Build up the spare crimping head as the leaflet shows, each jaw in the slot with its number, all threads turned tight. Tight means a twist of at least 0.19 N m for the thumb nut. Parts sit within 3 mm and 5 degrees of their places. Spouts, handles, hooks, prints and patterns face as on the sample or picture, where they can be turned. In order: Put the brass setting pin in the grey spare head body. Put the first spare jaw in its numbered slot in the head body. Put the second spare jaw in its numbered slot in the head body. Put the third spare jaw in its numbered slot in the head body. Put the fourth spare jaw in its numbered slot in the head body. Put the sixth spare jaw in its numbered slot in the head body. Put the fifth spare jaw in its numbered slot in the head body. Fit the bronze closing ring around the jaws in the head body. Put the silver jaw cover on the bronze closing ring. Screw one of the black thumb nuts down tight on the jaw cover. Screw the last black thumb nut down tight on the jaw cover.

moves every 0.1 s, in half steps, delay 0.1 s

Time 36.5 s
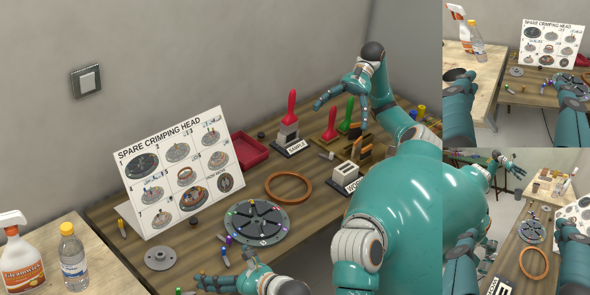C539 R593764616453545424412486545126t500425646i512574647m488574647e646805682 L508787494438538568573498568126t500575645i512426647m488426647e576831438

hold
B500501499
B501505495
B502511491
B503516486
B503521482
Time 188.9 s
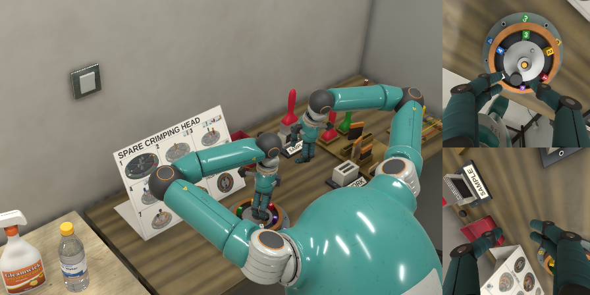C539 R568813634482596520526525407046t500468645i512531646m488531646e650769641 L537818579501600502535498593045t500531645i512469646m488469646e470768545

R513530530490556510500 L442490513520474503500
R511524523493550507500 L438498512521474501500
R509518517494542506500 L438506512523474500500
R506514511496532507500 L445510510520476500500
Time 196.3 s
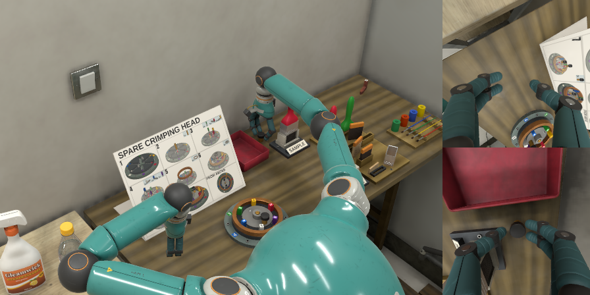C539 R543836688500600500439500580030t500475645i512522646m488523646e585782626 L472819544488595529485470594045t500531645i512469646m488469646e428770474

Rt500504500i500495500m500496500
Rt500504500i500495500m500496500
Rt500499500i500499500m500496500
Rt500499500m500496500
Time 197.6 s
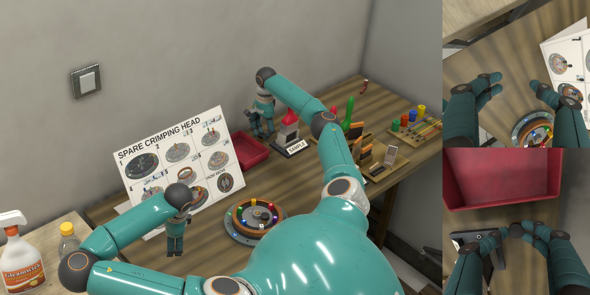C539 R543836688500600500439500580019t500480645i512516646m488516646e585782626 L472819544488595529485470594045t500531645i512469646m488469646e428770474

R501450499m500493498
R500438494500498500500
R497434480501488501500
R494434466504476501500
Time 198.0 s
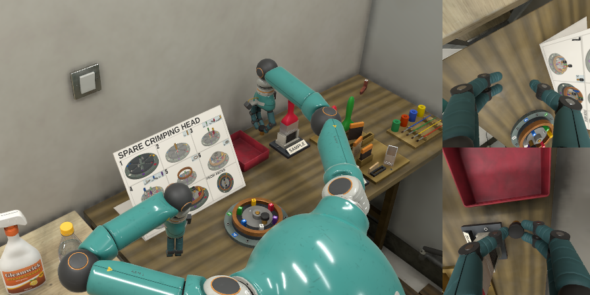C539 R543826687499600500439500579019t500480645i512516646m488515646e585776625 L472819544488595529485470594045t500531645i512469646m488469646e428770474

R496454462507460501500
R496476462507444501500
R496488459507438501500
R494490452510436501500t500510496i500492497
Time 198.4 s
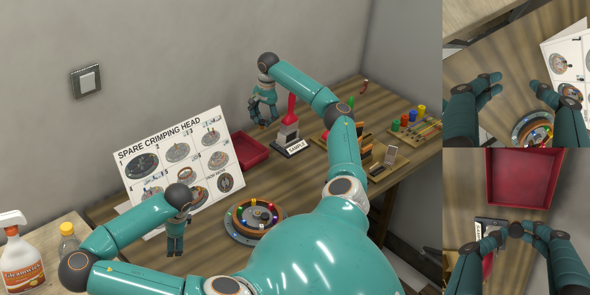C539 R542816679498600504419496558019t500480645i512516646m488515646e595773625 L472819544488595529485470594045t500531645i512469646m488469646e428770474

R491490446511436500500t500512496i500490497m500491497
R493492445511436500500t500510496i500492497m500492497e547482487
R491492446510438499500t500509497m500493497e542480486
R493492445511438497500t500510497
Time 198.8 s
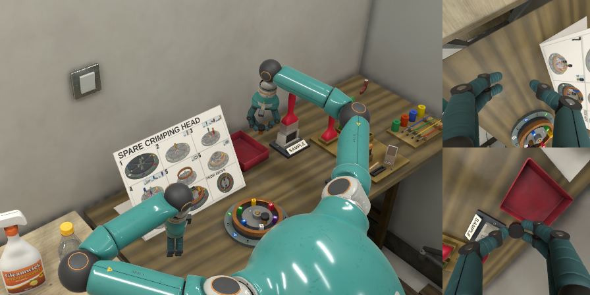C539 R541815670495599510402493519018t500480645i512516646m488515646e607770623 L472819544488595529485470594045t500531645i512469646m488469646e428770474

R493492445513436496500t500509497
R493494448514436494500m500493498
R493494448513438493500
R491494446513438493500
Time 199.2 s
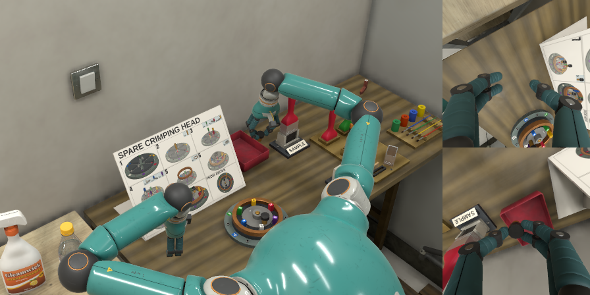C539 R540813658491598516404496471018t500480645i512516646m488515646e614767620 L472819544488595529485470594045t500531645i512469646m488469646e428770474

R493496445514438491500
R493498445514440491500
R493498445514440489500
R491498446513438487500
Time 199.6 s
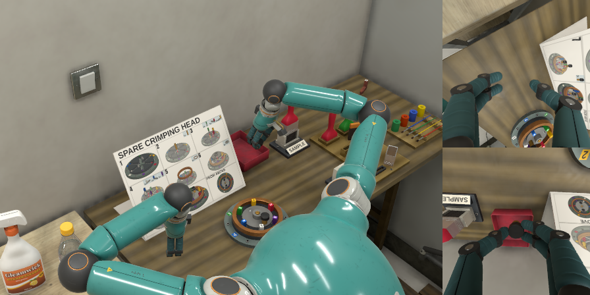C539 R538812644487597523433508427018t500480645i512516646m488515646e619764618 L472819544488595529485470594045t500531645i512469646m488469646e428770474

R491498446508438486500
R491500446503440483500
R490502448500440480500
R490504448499438482500e480502509
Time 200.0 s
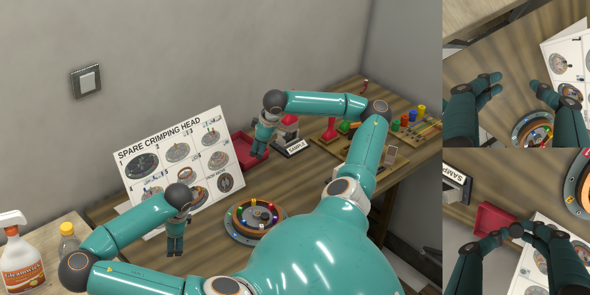C539 R536812632486596523474519405018t500480645i512516646m488515646e618764618 L472819544488595529485470594045t500531645i512469646m488469646e428770474

R491504446497438483500e482500507
R493504448497438483500e477502509
R493508448497438483500
R491508446497438486500
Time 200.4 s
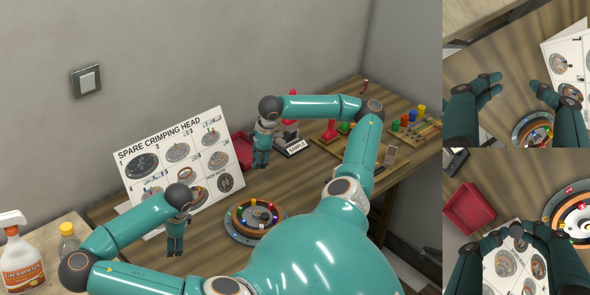C539 R535813621490598517523519404018t500480645i512516646m488515646e614765620 L472819544488595529485470594045t500531645i512469646m488469646e428770474

R491508446496438487500
R490508448496438487500
R490508448494436489500
R490508448493438490500
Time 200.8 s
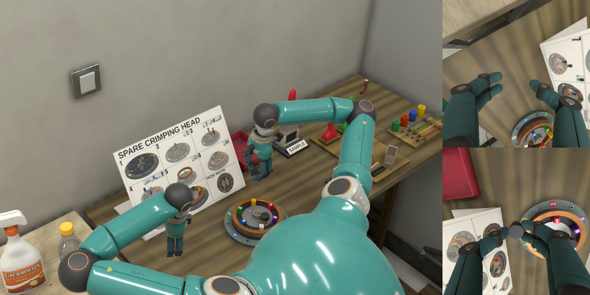C539 R533814610493599511561513422018t500480645i512516646m488515646e608767622 L472819544488595529485470594045t500531645i512469646m488469646e428770474

R493508448494438492500
R493508448494436492500
R493506459493442493500
R494508469494450494500
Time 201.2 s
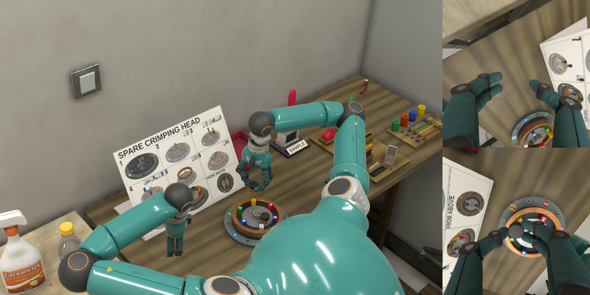C539 R532816597497600504593504465018t500480645i512516646m488515646e601771624 L472819544488595529485470594045t500531645i512469646m488469646e428770474

R494516472496462496500e479508504
R496522470496474499500
R497524480497486500500
R499524493
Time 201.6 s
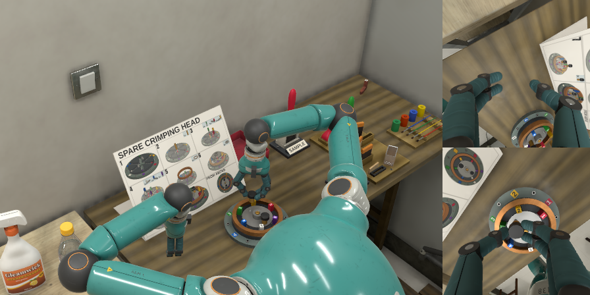C539 R531820590500600500600500494018t500480645i512516646m488515646e596773625 L472819544488595529485470594045t500531645i512469646m488469646e428770474

R499516499
R500506500
hold
R500500500
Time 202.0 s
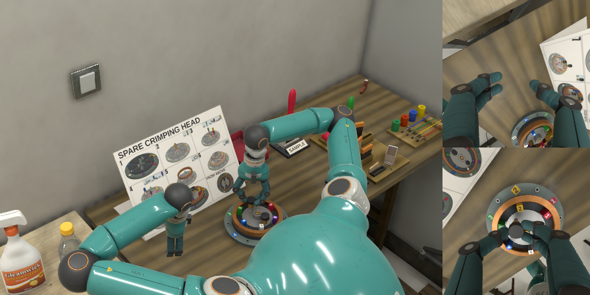C539 R530823589500600499600500496018t500480645i512516646m488515646e595775625 L472819544488595529485470594045t500531645i512469646m488469646e428770474

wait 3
R500504500501500499500
R499508501
R499510501
R500510500
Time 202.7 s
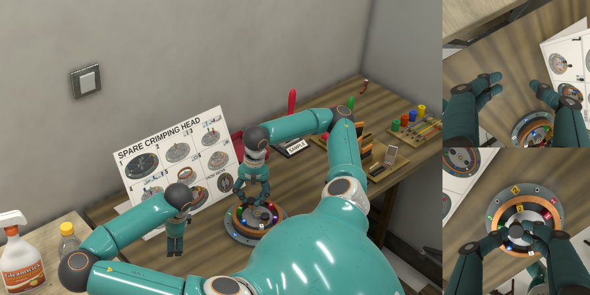C539 R530824589501600500600499496018t500480645i512516646m488515646e594776625 L472819544488595529485470594045t500531645i512469646m488469646e428770474

R500510500
R500508500
R500508500
R500508500
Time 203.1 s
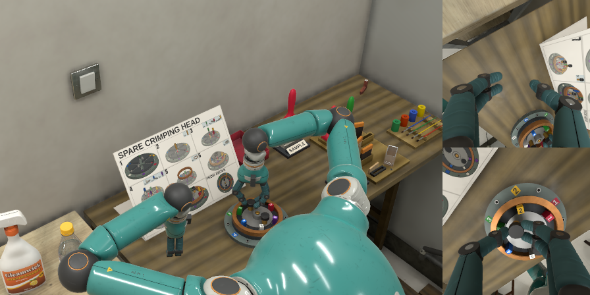C539 R530826589501600500600499496018t500480645i512516646m488515646e595777625 L472819544488595529485470594045t500531645i512469646m488469646e428770474

R500506500
Rt500510497m500492497
R500500500t500512496i500491497m500491497
hold
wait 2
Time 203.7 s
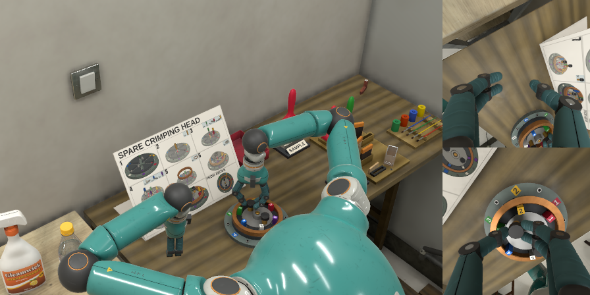C539 R530827589500600500600500496018t500480645i512515646m488515646e595777625 L472819544488595529485470594045t500531645i512469646m488469646e428770474

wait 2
R501500501500544500500t500517493i500487495m500488495
R500500500500586500500t500520491i500485494m500485493
R500500500500602500500t500521491i500484494m500484493
R500500500500602500500
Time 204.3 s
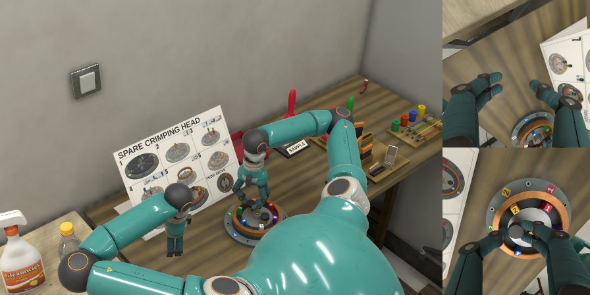C539 R530827589501600500590499456017t500480645i512515646m488514645e595777625 L472819544488595529485470594045t500531645i512469646m488469646e428770474

R501500501500604500500m500485494
R501500501501604501500t500522490i500483493m500484493e506490500
R501500501501604501500t500524489i500482493m500483493
R501500501500604500500t500526487i500480491m500480491
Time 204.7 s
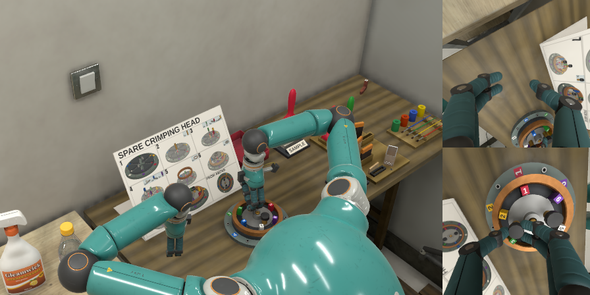C539 R530827589500600500534500406017t500481645i512515646m488514645e595776625 L472819544488595529485470594045t500531645i512469646m488469646e428770474

R501500501499604501500t500529485i500478490m500478490
R501500501500602500500e501490499
R501500501500602500500
R500500500500600500500i500477490
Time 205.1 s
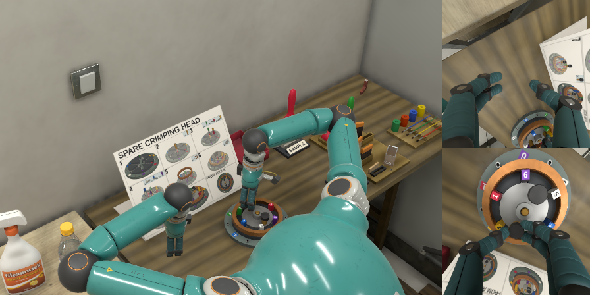C539 R530827590501600500458500409016t500481644i512515646m488514645e595774625 L472819544488595529485470594045t500531645i512469646m488469646e428770474

R501500499500576500500
R501500499500548500500
R500500500500536500500
R500500500500492500500
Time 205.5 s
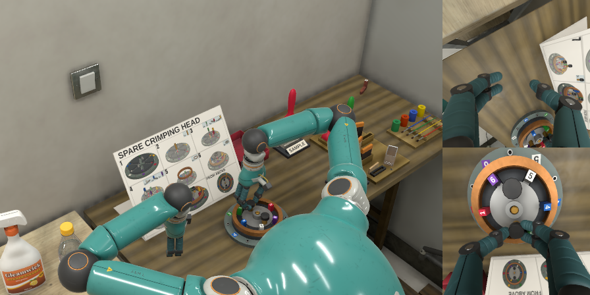C539 R530827590501600500421500439016t500481644i512515646m488514645e595774625 L472819544488595529485470594045t500531645i512469646m488469646e428770474

hold
hold
hold
hold
R500500500500542500500
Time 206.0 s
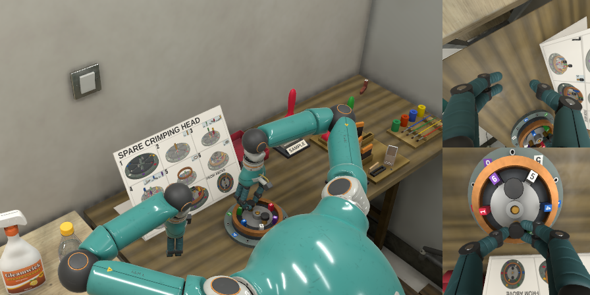C539 R530827590500600500423500436016t500481644i512515646m488514645e595774625 L472819544488595529485470594045t500531645i512469646m488469646e428770474

R500500500500584500500
R501500499500600500500
R501500499500600500500
R501500499500602500500e501488499
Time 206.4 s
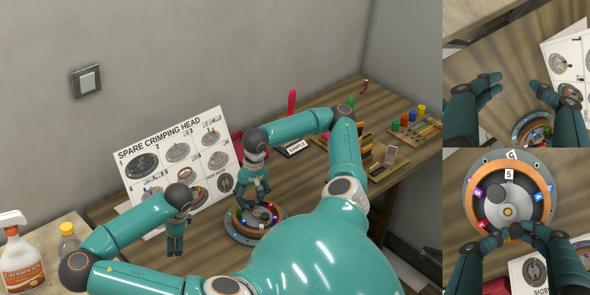C539 R530827590501600500404500471016t500481644i512515646m488514645e595774625 L472819544488595529485470594045t500531645i512469646m488469646e428770474

R501500499501602499500
R501500499501600499500
R500500500500600500500
R500500500501602501500
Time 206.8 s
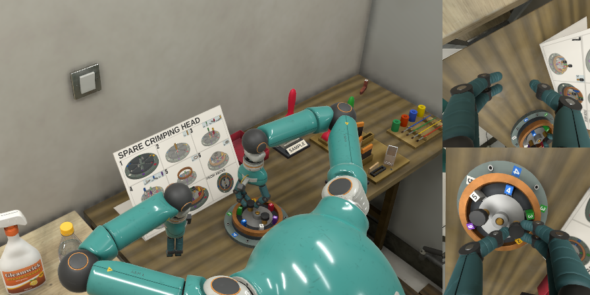C539 R530827590501600500411501545016t500481644i512515646m488514645e595772625 L472819544488595529485470594045t500531645i512469646m488469646e428770474

R499500499501602501500
R499500499500602500500
R499500499500602500500e501490501
R499500499500602500500
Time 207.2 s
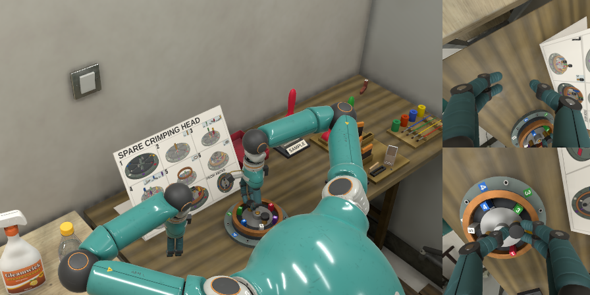C539 R530827589501600500476500597016t500481644i512515646m488514645e595772625 L472819544488595529485470594045t500531645i512469646m488469646e428770474

R499500499500602500500
R500500500500602500500
R500500500501594501500
R500500500501560501500
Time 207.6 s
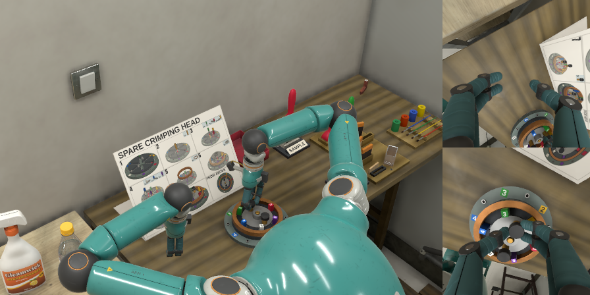C539 R530827589501600500550500587016t500481644i512515646m488514645e595770625 L472819544488595529485470594045t500531645i512469646m488469646e428770474

hold
hold
hold
Rt500515494i500488495m500489495
Rt500501500i500499500m500499500
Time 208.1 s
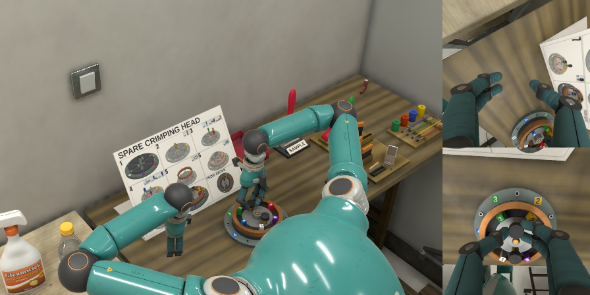C539 R530827589501600500571499571016t500481644i512515646m488514645e595770625 L472819544488595529485470594045t500531645i512469646m488469646e428770474

Rt500499500i500501500m500501500
R500500500500494500500t500498500i500502500m500502500
R500500500499478499500t500497500i500503500m500503500
R500502500499456499500t500495500i500507500m500507500
R500502500500424500500t500495500i500508500m500507500e501500501
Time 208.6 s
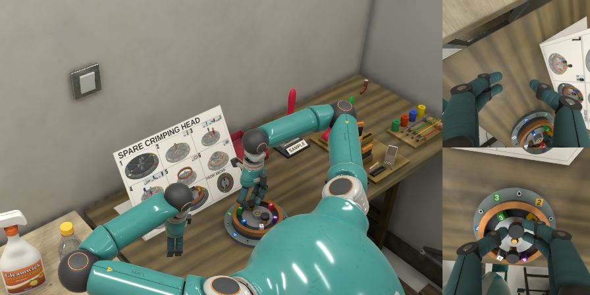C539 R530827589501600500562499579024t500477645i512519646m488518646e595770625 L472819544488595529485470594045t500531645i512469646m488469646e428770474

R500500500500398500500t500499500i500505500
R499498501500386500500
R499500501500382500500t500501500
R500502500499382499500e501502501
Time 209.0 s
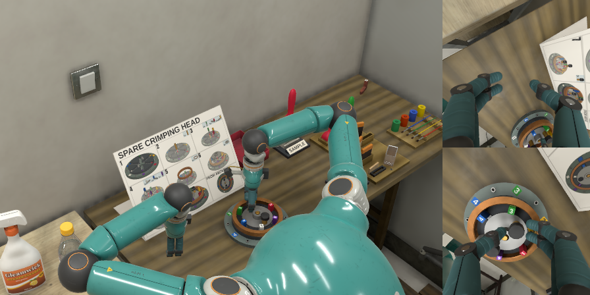C539 R530827589501600500502500600032t500475645i512524646m488524646e595771625 L472819544488595529485470594045t500531645i512469646m488469646e428770474

R500500500499384499500
R500500500500384500500
R500500500500384500500
R500500500500382500500
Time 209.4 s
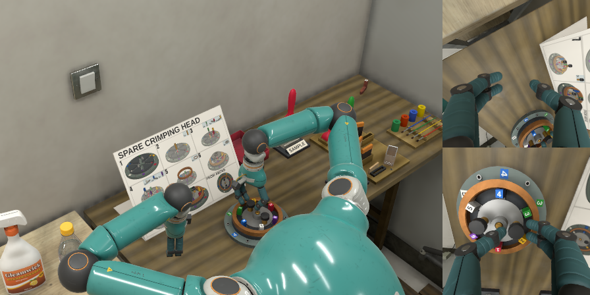C539 R530827589501600500418500557032t500475645i512524646m488524646e595772625 L472819544488595529485470594045t500531645i512469646m488469646e428770474

R500500500499382499500e501504501
R500500500499384499500
R499500499500386500500
R500502500500384500500
